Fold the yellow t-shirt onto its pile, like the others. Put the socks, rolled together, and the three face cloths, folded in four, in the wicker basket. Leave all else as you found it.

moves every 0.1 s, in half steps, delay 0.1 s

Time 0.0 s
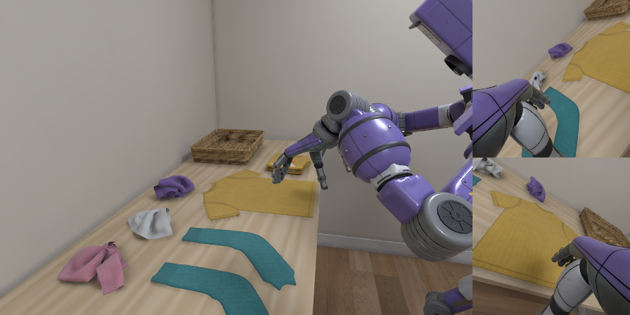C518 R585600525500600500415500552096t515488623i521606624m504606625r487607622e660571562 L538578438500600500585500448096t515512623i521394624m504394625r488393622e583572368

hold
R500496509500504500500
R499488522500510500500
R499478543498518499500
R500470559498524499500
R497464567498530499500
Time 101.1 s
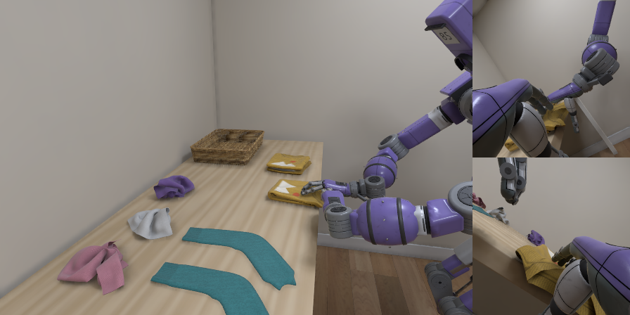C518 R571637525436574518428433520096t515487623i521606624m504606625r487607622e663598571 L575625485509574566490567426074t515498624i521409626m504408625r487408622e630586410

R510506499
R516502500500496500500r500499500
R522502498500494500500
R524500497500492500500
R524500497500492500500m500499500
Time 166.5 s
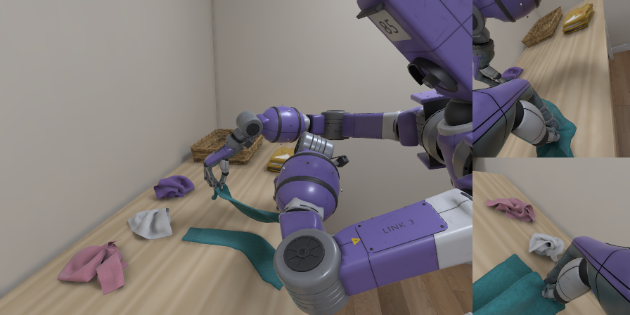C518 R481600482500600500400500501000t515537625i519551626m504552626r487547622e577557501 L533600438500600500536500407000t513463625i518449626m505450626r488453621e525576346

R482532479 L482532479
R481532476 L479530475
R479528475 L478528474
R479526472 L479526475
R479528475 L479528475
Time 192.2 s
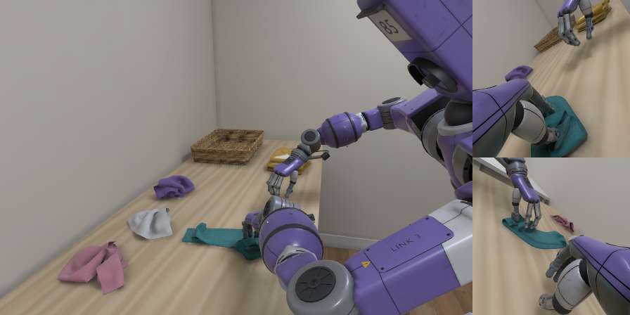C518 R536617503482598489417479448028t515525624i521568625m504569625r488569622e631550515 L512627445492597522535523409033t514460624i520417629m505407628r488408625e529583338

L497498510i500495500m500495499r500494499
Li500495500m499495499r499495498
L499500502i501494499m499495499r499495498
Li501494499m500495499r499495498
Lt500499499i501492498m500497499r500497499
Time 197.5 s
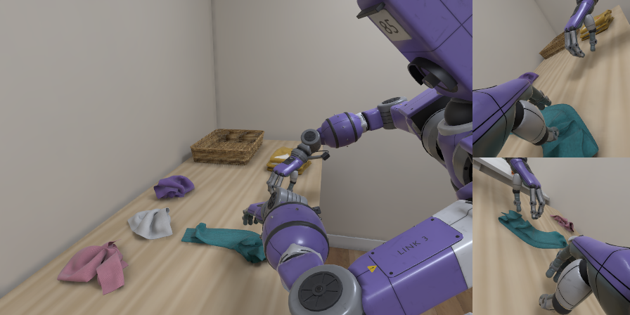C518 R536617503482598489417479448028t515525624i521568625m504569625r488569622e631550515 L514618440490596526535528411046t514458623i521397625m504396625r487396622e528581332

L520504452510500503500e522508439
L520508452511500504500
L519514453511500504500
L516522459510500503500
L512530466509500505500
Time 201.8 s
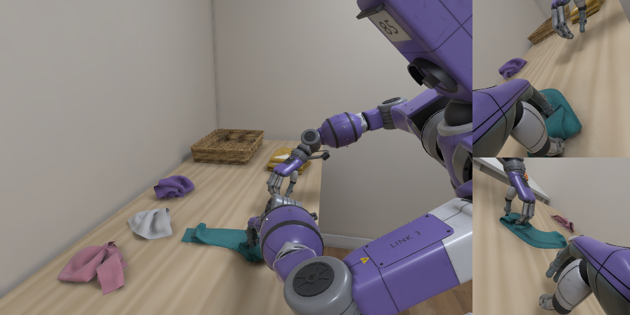C518 R536617503482598489417479448028t515525624i521568625m504569625r488569622e631550515 L515629441496599512536512408028t515476625i521432625m504434625r488434622e527580337

L494496511477500492500t500495500i500504500m500505500r500505500
L496496511474500490500t500495500i500504500m500505500r500505500
L495494513470500488500t499495500i500504500m500506500r500505500
L495496513470500488500t499495500i500504500m500506500r500505500
L496496511471500491500t500494500i500505500m500506500r500505500
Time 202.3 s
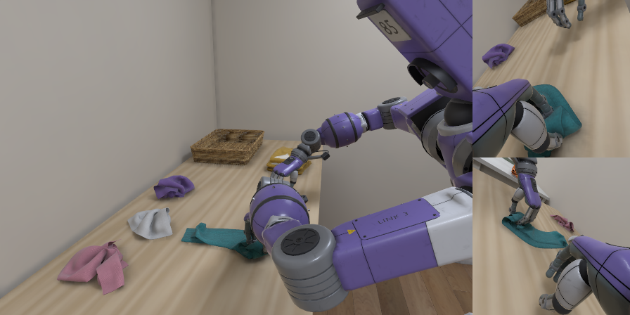C518 R536617503482598489417479448028t515525624i521568625m504569625r488569622e631550515 L514628443504599491536490407014t515469625i521439625m504442626r488442622e524574350

L496498511473500492500t500494499i500505500m500506499r500505500
L496498507479500493500t500494499i500505500m500506499r500505500
L497500505485500494500t500493499i500506500m500507499r500505500
L499498502491500495500t500498499i500506499r500505500
L500500500496500498500t500498499i500507499m500506499
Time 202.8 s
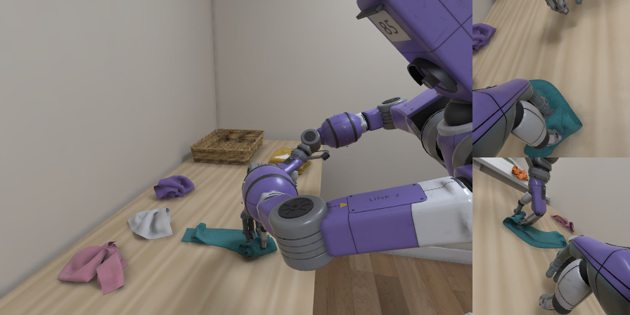C518 R536617503482598489417479448028t515525624i521568625m504569625r488569622e631550515 L513627444512595470534467412004t515465625i521444626m504448627r487449622e524569363

L500500500i500507498m501503498
Li500506498
Lt501490498i500503499m501504498
Lt501483496i499506498m500507498
Lt502478493i499510496m500509496
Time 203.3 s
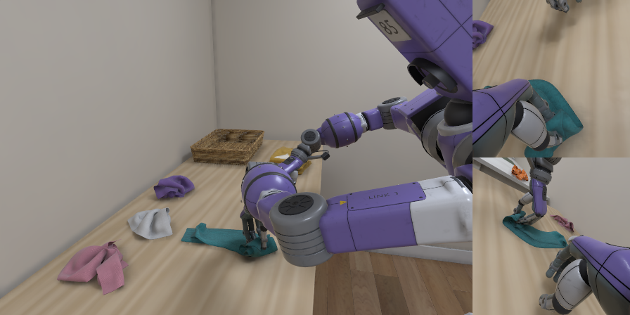C518 R536617503482598489417479448028t515525624i521568625m504569625r488569622e631550515 L513627444513594468534466412004t515468625i521449626m504449626r487453622e525568364

Lt502477492
Li499512495
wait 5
L499498502496500500500
L499494502490500497500
L499490506483500493500
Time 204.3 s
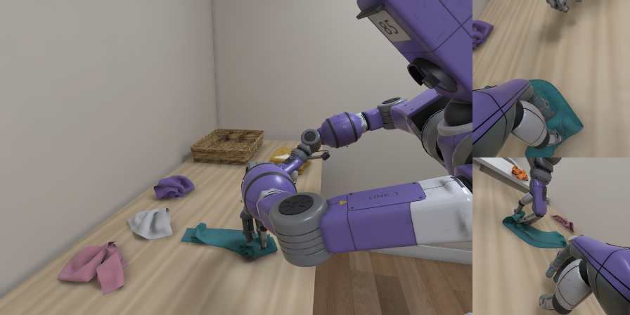C518 R536617503482598489417479448028t515525624i521568625m504569625r488569622e631550515 L513627444513594467534465413002t515467625i521449626m503451627r487453622e525568365

L497488510480500491500
L495486513479500493500
L493486517481500494500
L494490519
L493496521500500500500
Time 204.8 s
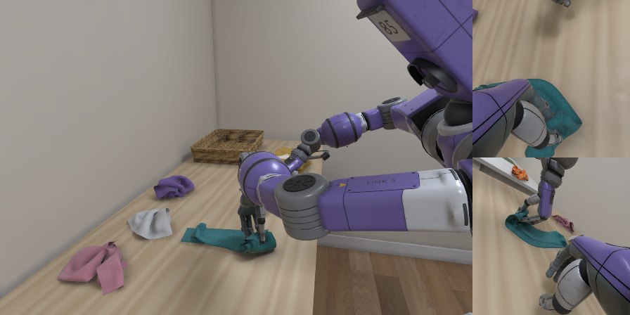C518 R536617503482598489417479448028t515525624i521568625m504569625r488569622e631550515 L512624446519586452531449420002t515467625i521449626m503451626r487453622e528564378

L491500520507500504500
L491500520511500506500
L492500519511500504500
L495502513510500503500
L497502505508500502500
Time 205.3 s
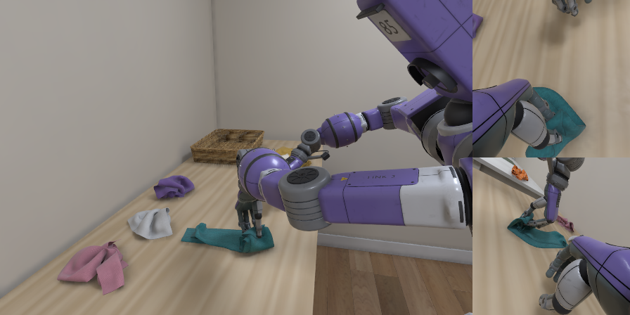C518 R536617503482598489417479448028t515525624i521568625m504569625r488569622e631550515 L510623452517588457532453418002t515467625i521449626m503451626r487453622e530563382

L499500502504500502500
hold
hold
L500500500
hold
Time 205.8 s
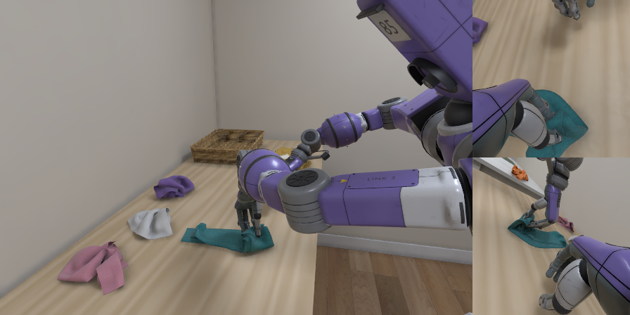C518 R536617503482598489417479448028t515525624i521568625m504569625r488569622e631550515 L510623453516590459533456416002t515467625i521449626m503451626r487453622e530564381

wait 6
Lt499495499i499497501m500496500r500496500
hold
Li499497501m501496500
Li499497501m501496500r500494502
Lt499497499i499497501m501496500r500493502
Li499497501m501496500r501493502
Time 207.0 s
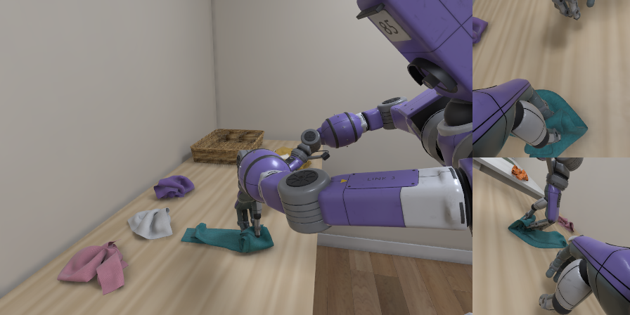C518 R536617503482598489417479448028t515525624i521568625m504569625r488569622e631550515 L510623453516590459533456416005t514464625i520443627m503444627r487446623e530564381

Li500497501m501496500r501494501
Li500497501m501496500r501494501
Li500497501m500496500r501494501
Li500497501m500496500r501494501
Li500497500m500495500r500494501
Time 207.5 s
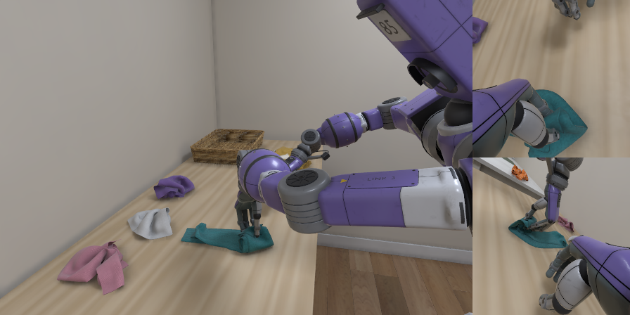C518 R536617503482598489417479448028t515525624i521568625m504569625r488569622e631550515 L510623453516590459533456416009t514462624i520438628m504437627r489436625e530564381

Li500497500m500495500r500494501
Lm500495501r500494500
Li500496501m500494501r500495500
Lm500494501r500495500
L500500500502500501500m500495500r500494500
